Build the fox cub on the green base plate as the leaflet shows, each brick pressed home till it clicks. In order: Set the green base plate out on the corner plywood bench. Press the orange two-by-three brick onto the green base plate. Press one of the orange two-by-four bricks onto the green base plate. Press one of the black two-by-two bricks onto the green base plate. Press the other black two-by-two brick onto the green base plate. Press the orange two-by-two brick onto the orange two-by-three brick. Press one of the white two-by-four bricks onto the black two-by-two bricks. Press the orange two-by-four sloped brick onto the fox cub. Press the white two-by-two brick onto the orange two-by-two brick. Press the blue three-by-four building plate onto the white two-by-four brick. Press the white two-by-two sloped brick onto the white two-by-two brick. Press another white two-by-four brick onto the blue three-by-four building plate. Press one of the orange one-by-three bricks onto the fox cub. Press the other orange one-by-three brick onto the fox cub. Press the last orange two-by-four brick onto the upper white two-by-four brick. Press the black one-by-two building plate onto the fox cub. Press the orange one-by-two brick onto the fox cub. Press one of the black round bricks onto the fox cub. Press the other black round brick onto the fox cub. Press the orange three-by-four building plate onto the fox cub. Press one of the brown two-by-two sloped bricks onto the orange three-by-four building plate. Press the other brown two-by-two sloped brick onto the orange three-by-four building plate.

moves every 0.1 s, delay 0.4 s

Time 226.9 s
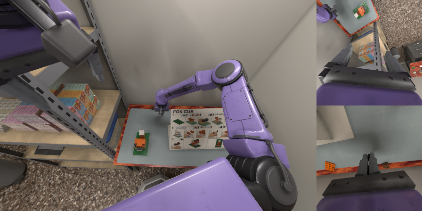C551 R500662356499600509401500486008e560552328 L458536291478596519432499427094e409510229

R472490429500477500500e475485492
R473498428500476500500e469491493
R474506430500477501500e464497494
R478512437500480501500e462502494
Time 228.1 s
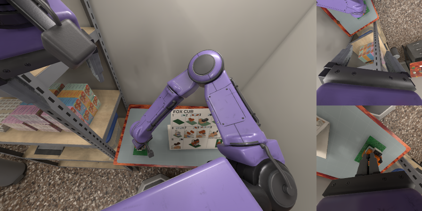C551 R479663303494600506426500433008e535547322 L458536291478596519432499427094e409510229

hold
R500500501
hold
hold
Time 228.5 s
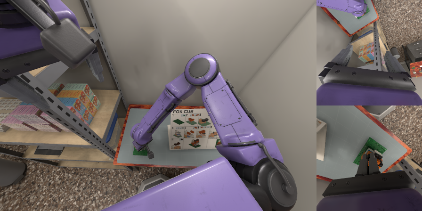C551 R479664303494600506426500433008e535547322 L458536291478596519432499427094e409510229

hold
R499501502
R498502504
R498503504
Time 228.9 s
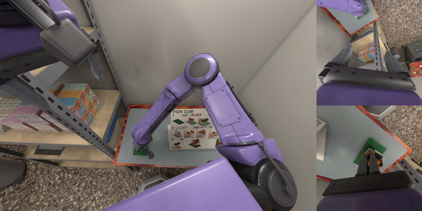C551 R479664303494600506426500433008e535547322 L458536291478596519432499427094e409510229

R498503503
R499504501
R500506500
R500508500
R500509500
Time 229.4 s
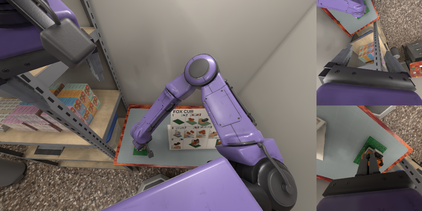C551 R478665304494600506426500433008e535548322 L458536291478596519432499427094e409510229

hold
hold
hold
hold
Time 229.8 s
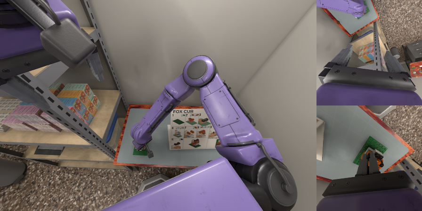C551 R478666305494600507426500433008e533549323 L458536291478595519432499427094e409510229

R500503500
R500500500500500500510
R500500500500500500507
hold
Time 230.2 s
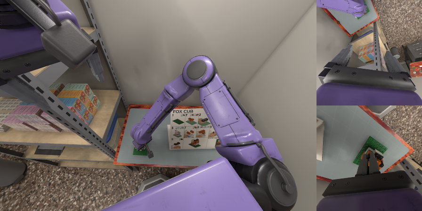C551 R478666305494600507426500433008e533549323 L458536291478596519432499427094e409510229

hold
hold
R500499499
hold
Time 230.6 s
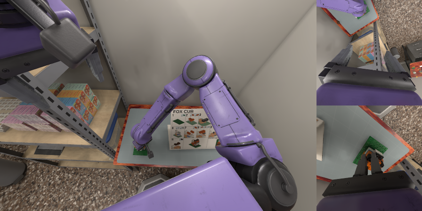C551 R478666304494600507426500433015e534549322 L458536291478596519432499427094e409510229

hold
R500485500
R501471504e516482498
R507464522501501500500e531480501
R515468543502501500500e543486505
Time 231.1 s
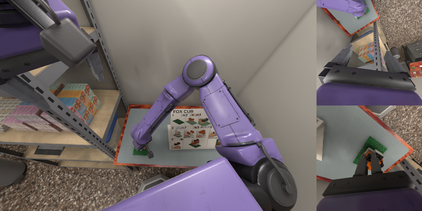C551 R478666304494600507426500433015e533549322 L458536291478596519432499427094e409510229

R523472559500499500500e554494507
R527474566498497500540e559500507
R532475566497496499540e559505505
R535477564496495499540e554507502
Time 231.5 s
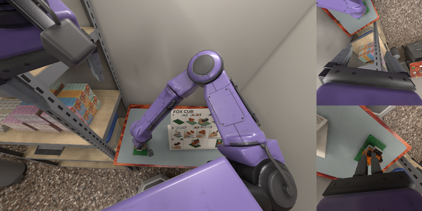C551 R480656310494599508425501433015e542543323 L458536291478596519432499427094e409510229

R540479560496494498517e549510500
R543482557496493497500e543511498
R546486556496492496500e537513498
R548492557496492496500e530514498
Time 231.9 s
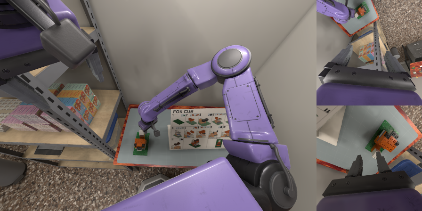C551 R489647332494600505428499431055e561544324 L458536291478596519432499427094e409510229

R547500556497493496500e521516500
R544509554499494497500e514518502
R543518550500495497500e511521503
R543525546501496498500
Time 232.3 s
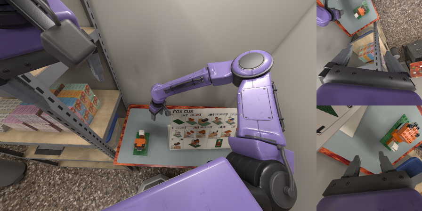C551 R502642349496600500433497426073e575548324 L458536291478596519432499427094e409510229

R547531540501497498500
R551536533502497498500
R556540525e518525498
R560543519e522526495
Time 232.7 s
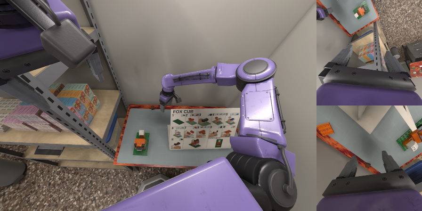C551 R519647369500600497439498421072e579555325 L458536291478596519432499427094e409510229

R561543514501499500500e522525494
R561542511e521525493
R558538511501500500500
R553535511
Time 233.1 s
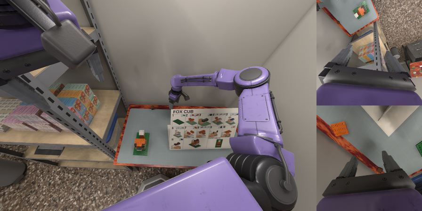C551 R534658378501600498441499419072e585563325 L458537291478596519432499427094e409510229

R542530512501501501500
R531526511501501501500
R517517507
hold
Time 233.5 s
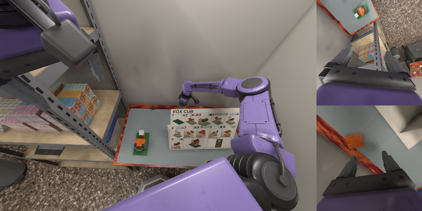C551 R556673383501600499442500419072e590571323 L458536291478596519432499427094e409510229

R502502501
hold
hold
hold
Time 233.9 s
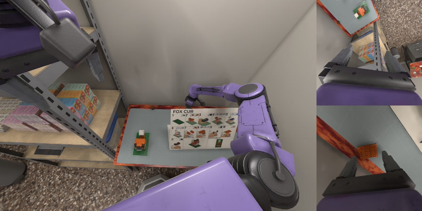C551 R564680386500600499441499419072e590576322 L458536291478596519432499427094e409510229

R499507500
R498514500
R498520500
R499519500
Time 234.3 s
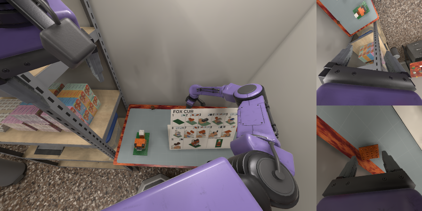C551 R565680386500600500441500419072e590576323 L458536291478596519432499427094e409510229

R500515500
R500511500
R500507500
hold
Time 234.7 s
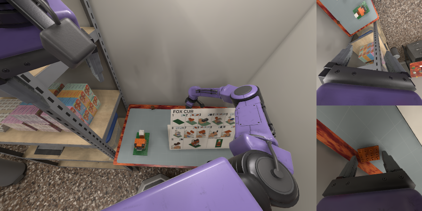C551 R564685386500600500441500419072e588579324 L458536291478596519432499427094e409510229

hold
hold
R500500500500501500460
R500500500500501500460
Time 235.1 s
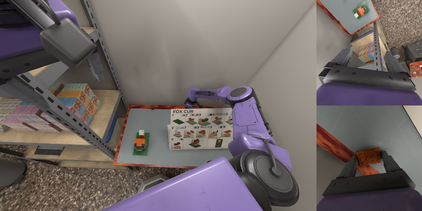C551 R564688386500600500441500419072e586581324 L458536291478596519432499427094e409510229

R500500500500500500460
R500500499500500500490
R500500499500500500490
R500500500500500500490
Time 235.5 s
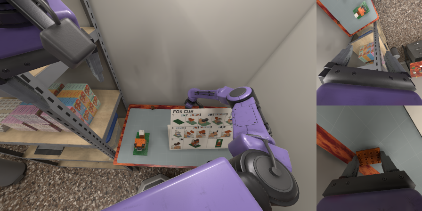C551 R564688386500600500440500420063e586581324 L458536291478596519432499427094e409510229

hold
hold
hold
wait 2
R493489497500496500500
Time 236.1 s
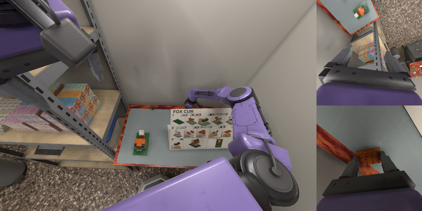C551 R564688386500600500440500420063e586581324 L458536291478596519432499427094e409510229

R485477495500492500500e509487497
R473466492500487500500e509478497
R465462489500485500500e507478498
R456458487500485500500
R450454485499487500500
R445451484
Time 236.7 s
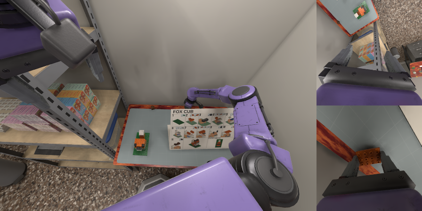C551 R560683385500600500447500416063e588577323 L458537291478596519432499427094e409510229

R443450482498497500500
R441451479498504500500e483472504
R441453475498509500500e480473504
R442458471498514499500e478473503
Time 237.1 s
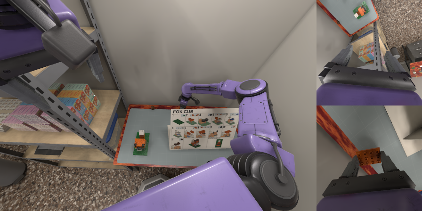C551 R542666379500600500461500408063e588568324 L458537291478596519432499427094e409510229

R444463468497518499500e476473502
R446470463497523500500e474474502
R448477459498528500500e472473500
R448487452499535500500e468473499
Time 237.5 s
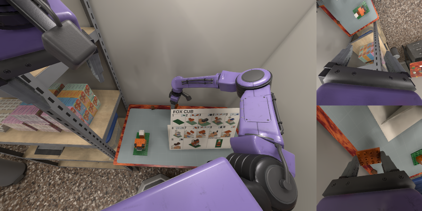C551 R523650371500600498451498413063e582559325 L458536291478596519432499427094e409510229

R449497447500540499500e462473498
R452507444501543499500e457475497
R455515443502544499500e451477495
R458521442503544500500e445480492
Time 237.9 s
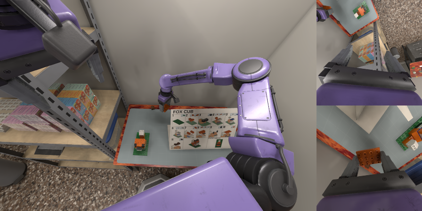C551 R505643357500600496425498434063e572550325 L458537291478596519432499427094e409510229

R458524440502543500500e438483488
R458525440502538500500e434488484
R458526441501531500500e433495482
R461525446500517500500
